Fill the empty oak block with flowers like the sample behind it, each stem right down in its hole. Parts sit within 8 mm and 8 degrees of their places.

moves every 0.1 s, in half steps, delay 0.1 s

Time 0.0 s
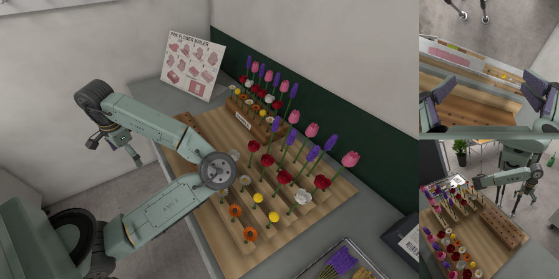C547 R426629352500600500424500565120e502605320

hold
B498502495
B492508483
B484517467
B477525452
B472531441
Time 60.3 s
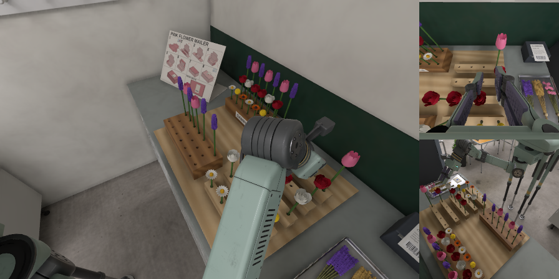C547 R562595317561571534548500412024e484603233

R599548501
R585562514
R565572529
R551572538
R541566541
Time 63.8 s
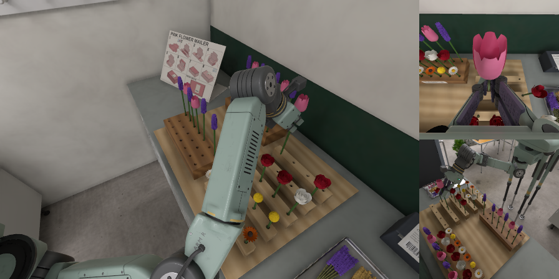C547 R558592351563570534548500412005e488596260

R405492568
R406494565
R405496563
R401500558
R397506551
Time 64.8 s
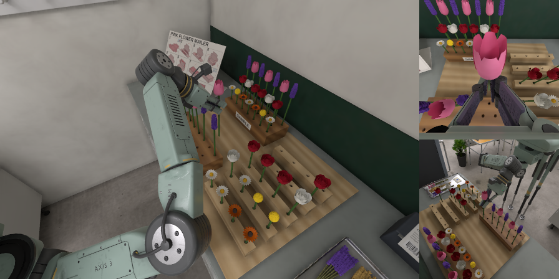C547 R505596377563570534548500412005e485590276

R463532472
R480520479
R492510490
hold
hold
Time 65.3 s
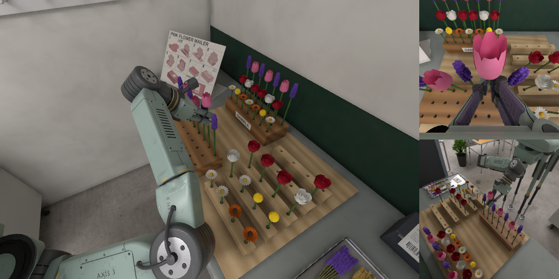C547 R496603371562570534548500412005e486594272

hold
R500504500
R498512501
R500524500
R500536500
R500548500
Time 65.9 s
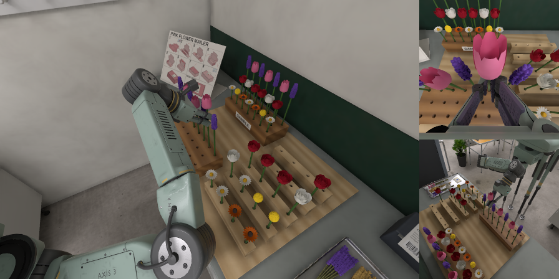C547 R495605371562571534548500412005e487595272

R500554500
R502544499
R500534500
R500516500
hold
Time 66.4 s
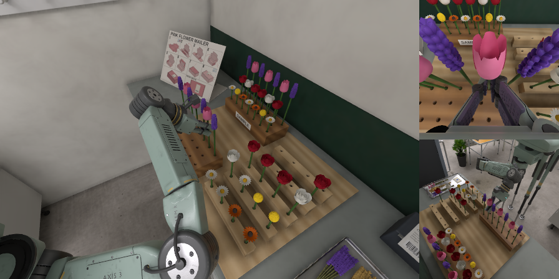C547 R496617371562571534548500412005e489601270

hold
R500500500500500500518
hold
hold
hold
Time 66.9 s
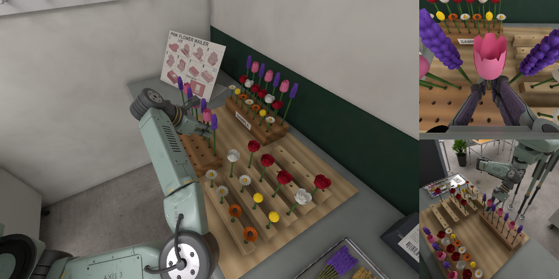C547 R496617371562571534548500412012e489601270

hold
hold
R497498499
R485488494
R472476486e492470494
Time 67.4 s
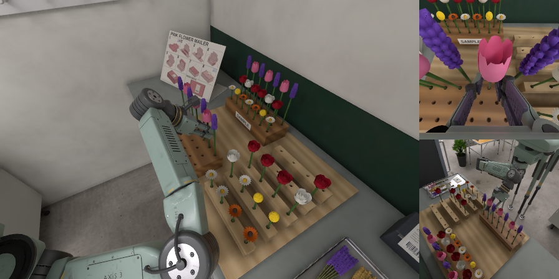C547 R495617371562571534548500412024e489601270

R463468479e486452484
R462464468e487458479
R471466453499500503500
R489474436497500505500
R511484420497500505500
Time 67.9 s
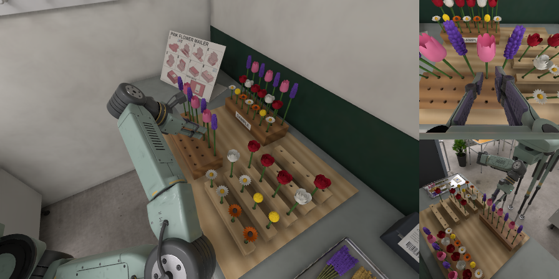C547 R487609362562571534548500412024e486593265

R528494408497500505500e490496400
R542504404497500505500e485504387
R549512408497500503500
R554526423497500505500
R556538439496500506500
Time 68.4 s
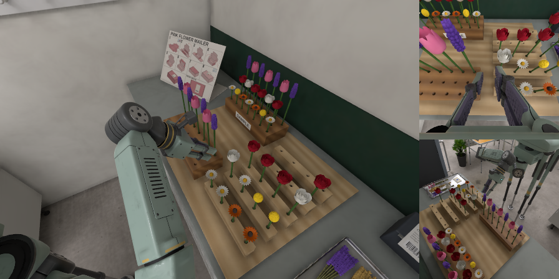C547 R494608340559574533548500412024e484595240

R551548462
R545556483497502503500
R537562511
R534566531
R534564537500500500500
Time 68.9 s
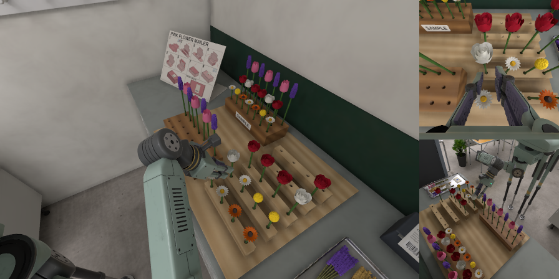C547 R508623333556577531548500412024e484606230

R534556533
R527542523
R518526511
R510512505
hold
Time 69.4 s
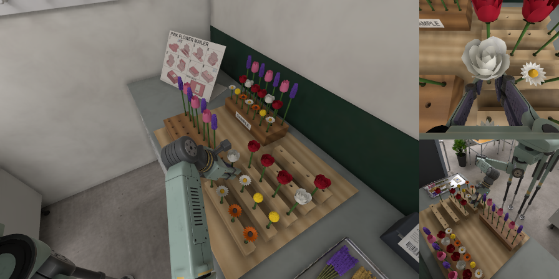C547 R515635339556577531548500412024e486613234

hold
hold
R500500500500500500482
hold
hold
hold
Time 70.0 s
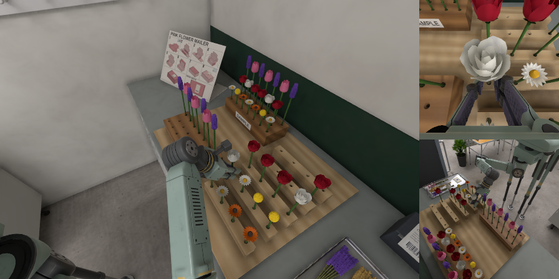C547 R515635339556577531548500412020e486613234

hold
hold
R498492501
R498476501
R500460500
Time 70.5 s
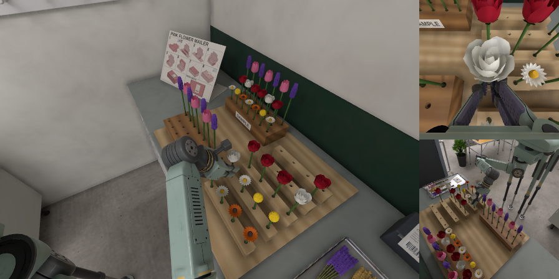C547 R515634340556577531548500412005e486613234

R500448500
R500444500
R500448500e499480511
R492456503
R474464511
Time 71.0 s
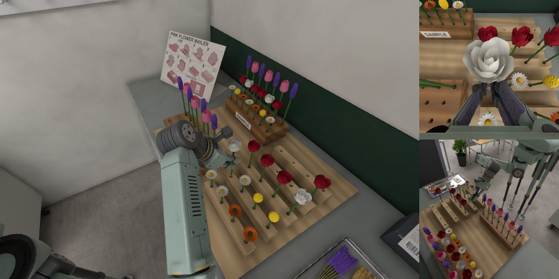C547 R515620340556577531548500412005e486606236

R456470521
R442474530
R435482539
R430488549
R425492561
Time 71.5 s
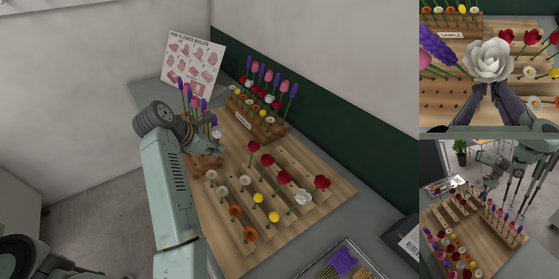C547 R503614346557577531548500412005e486599244

R427496571
R430500580
R434504587e492478602
R442506591
R445508594
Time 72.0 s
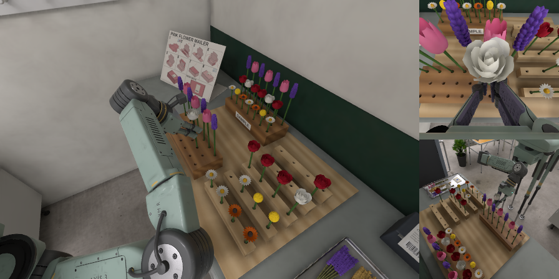C547 R482613368557577530548500412005e485590268

R448510597
R454510596
R463510584
R468510576
R475510565
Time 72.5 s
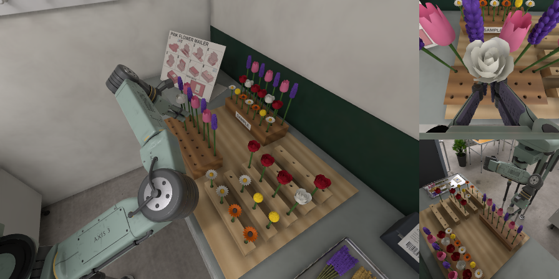C547 R471616390557577530547499412005e478587294

R483510550
R491506530
hold
hold
hold
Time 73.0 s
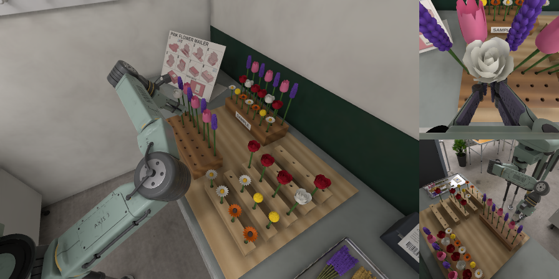C547 R467618402557577530548500412005e473587304

hold
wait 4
R501508497
R501516497
R502526499
R500536500
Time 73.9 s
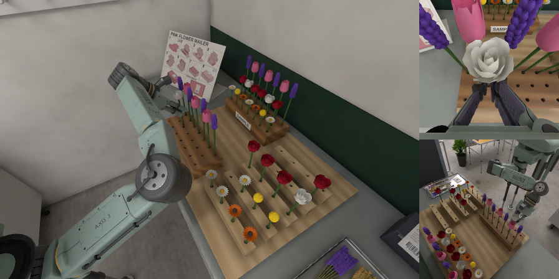C547 R467619401556577531548500412005e474588303

R500548500
R500552500e511530503
R500544500
R500532500
R500516500
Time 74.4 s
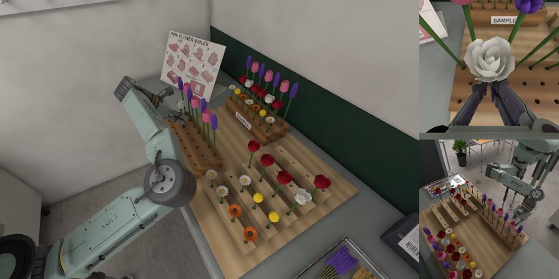C547 R467631401556577531548500412005e476594304

R500506500
hold
hold
R500500500500500500518
hold
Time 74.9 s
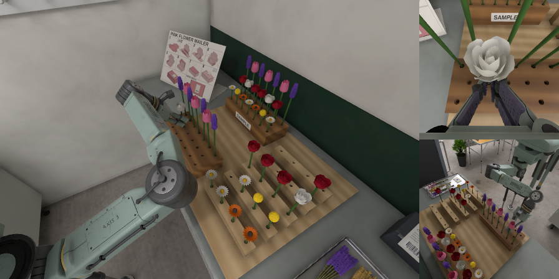C547 R467633401557577531548500412005e477595304

hold
hold
hold
hold
R497498499
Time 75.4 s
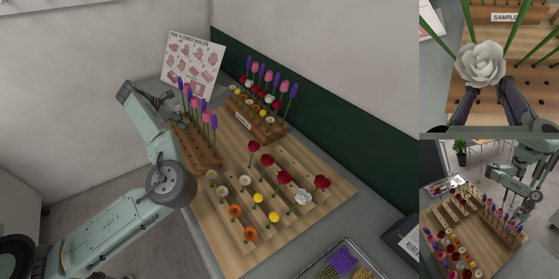C547 R467633401557577531548500412024e477595304

R487484494
R475470489
R469458483
R473456475
R489456461
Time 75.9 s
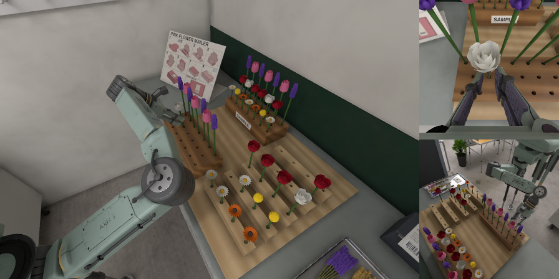C547 R463627399557576531548500412024e475592304

R505464446
R526474428
R544482416
R559492411
R565500411e536522399
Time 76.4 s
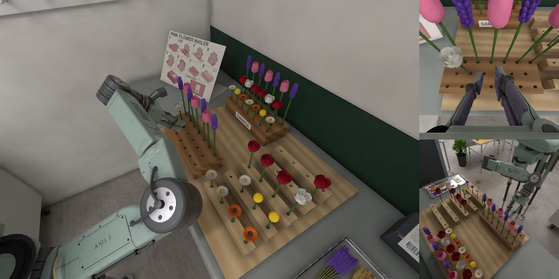C547 R468618381557576531548500412024e480588289

R572508413
R577512415
R579516421
R584518423
R588520430
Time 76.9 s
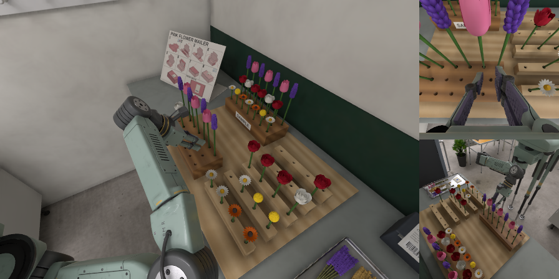C547 R487621358556576531548500412024e487595261

R592524440
R597528451
R601530462
R604532478
R599534494
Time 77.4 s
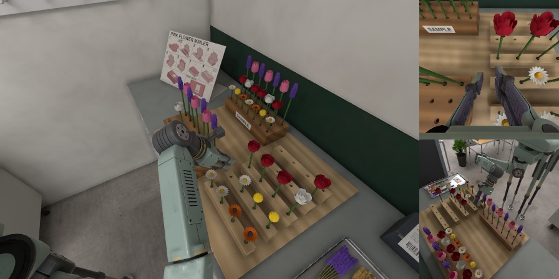C547 R513628344556577531548500412024e487606240

R585532514
R568526526
R547520527
R526512521
R512504511
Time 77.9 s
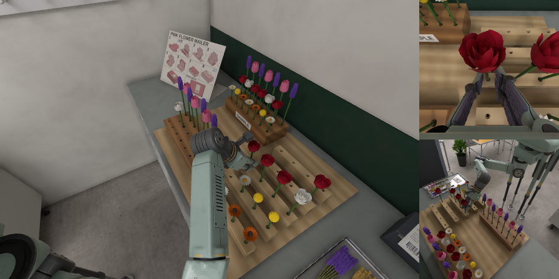C547 R532635348556577531548500412024e489611242

R502500506
hold
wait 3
R500500500500500500482
hold
hold
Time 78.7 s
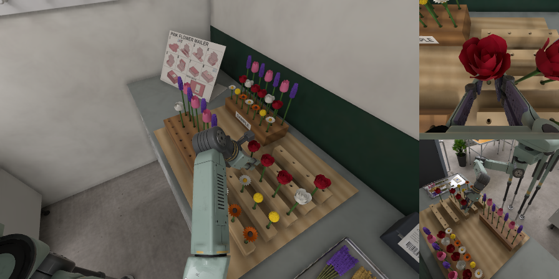C547 R533635349556577531548500412024e489612243

hold
hold
hold
R500492500e501502502
R500476500e501494508
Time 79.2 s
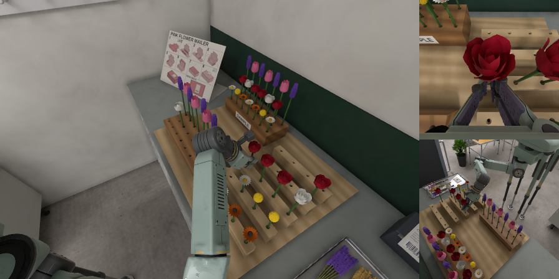C547 R533636349556577531548500412005e489612243

R500460500
R500448500
R500444500
R500448500
R487454498
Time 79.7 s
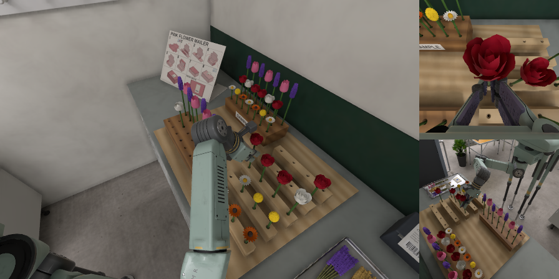C547 R533625349556577531548500412005e488607245

R463458498
R436462498
R410468496
R394474499
R389484503
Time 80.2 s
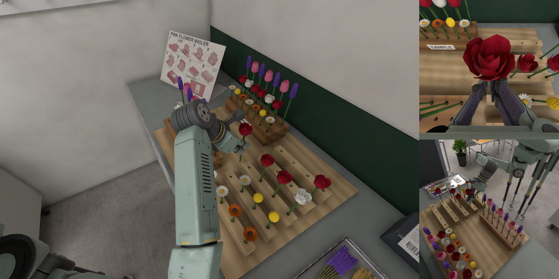C547 R520614348557576531548500412005e487600245

R387490515
R391496526
R394500537e498472562
R396502549
R401504558
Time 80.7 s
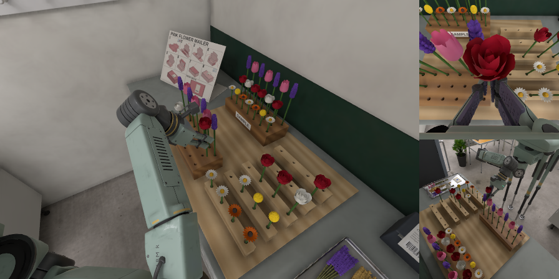C547 R494611352557576531548500412005e485592253

R406506565
R410506572
R416506577
R423508578e469484603
R427510584
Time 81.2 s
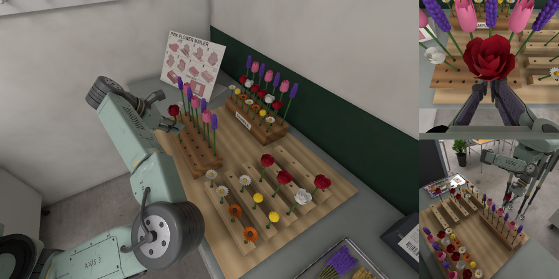C547 R466613372557576530547500412005e480582279

R436510593
R449510599
R469512597
R492512591
R517510583
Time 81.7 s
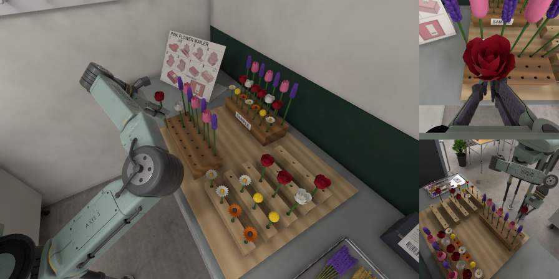C547 R451615396557577530547499412005e469581305

R539510567
R551510546
R549506521
R536504507
R517502501
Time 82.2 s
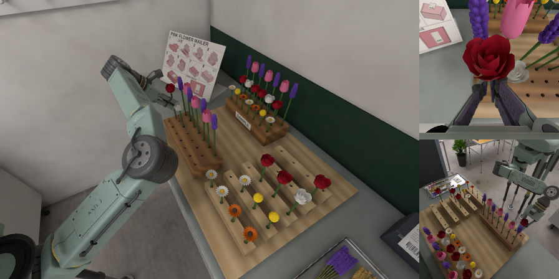C547 R460618411557577530547500412005e466584313

hold
hold
R502506499
R502514499
R500526500
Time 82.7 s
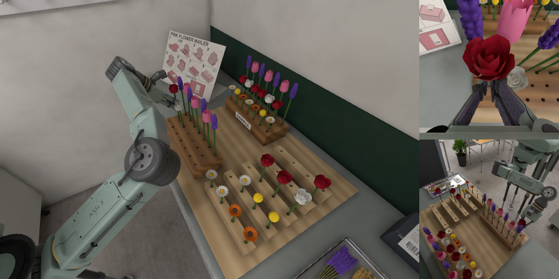C547 R462619411556577531548500412005e467585312

R500536500
R500546500
R500550500
R500546500
R500534500
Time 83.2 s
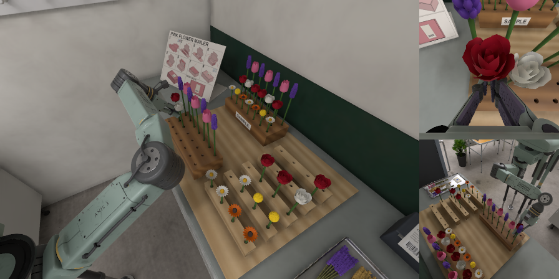C547 R462630411557577531548500412005e469589313

R500518500
hold
hold
hold
R500500500500500500518
hold
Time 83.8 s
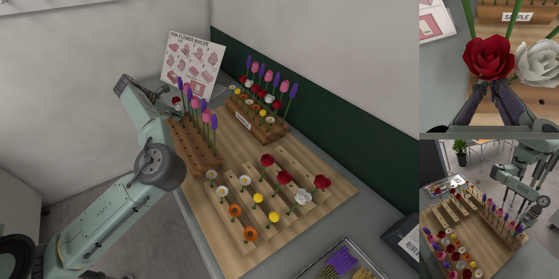C547 R462633411557577531548500412005e469591313

hold
hold
hold
hold
R492492496
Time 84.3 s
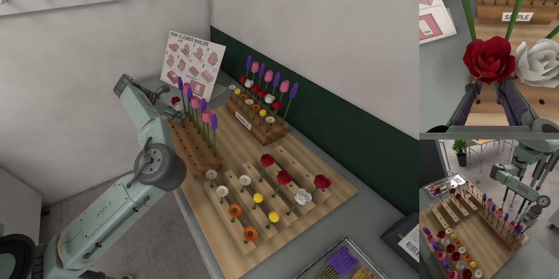C547 R462633411557577531548500412024e469591313

R478482491
R467470484
R462464475
R468460462e501482485
R482460447
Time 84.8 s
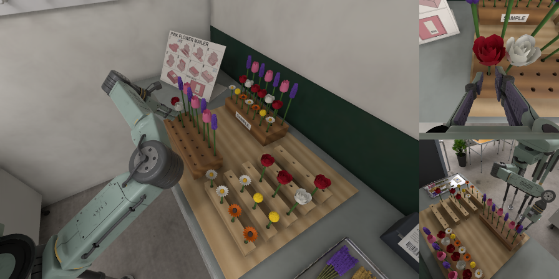C547 R456628408557576531548500412024e468587312

R504464431
R527466417
R546468411
R557472407
R565476411
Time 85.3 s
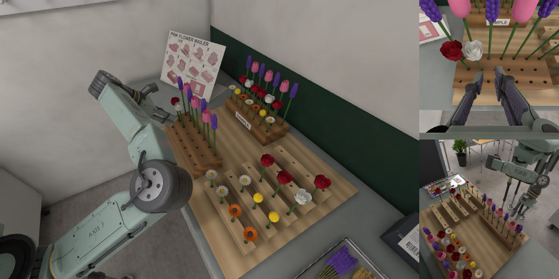C547 R460617387557576532548501412024e475583296

R572478413
R576478413e531518397
R577482415
R580484416
R581486420
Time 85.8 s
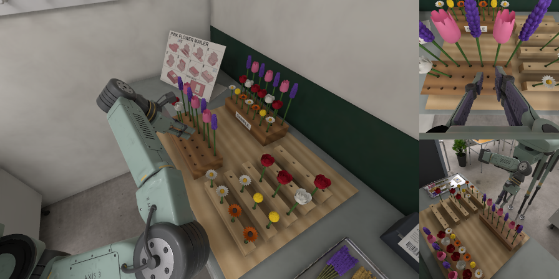C547 R479612364556576531548500412024e483586269

R582486422
R582490424
R587492425
R586496429e497540427
R588502430
